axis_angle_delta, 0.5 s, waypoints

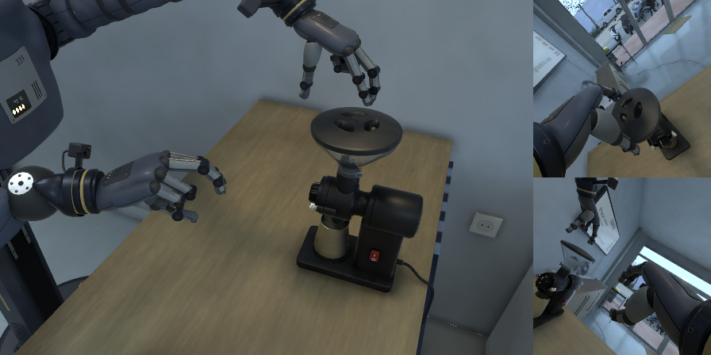R 569 -253 314, 78 18 -60, 58 14 80, 55, tips 15 12 124, 24 82 125, 6 82 125, -10 40 66, -21 39 60. L 740 -31 384, 18 -5 -98, -93 32 -19, 96, tips 15 11 123, 24 -104 125, 6 -104 126, -10 -40 66, -21 -39 60. Base. Camera 730 -697 717, -12 78 -61, 99 17 1

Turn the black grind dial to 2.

right position: 0.0 0.1 0.0; gripper: 5.5; thumb: 0.0 -0.1 0.0; ring: 0.0 0.0 0.0; little: 0.1 0.0 -0.1
left position: -5.2 3.3 0.0; thumb: 0.0 0.0 0.0; index: 0.0 0.0 0.0; middle: 0.0 0.0 0.0; ring: 0.0 0.0 0.0; little: 0.0 0.0 0.0
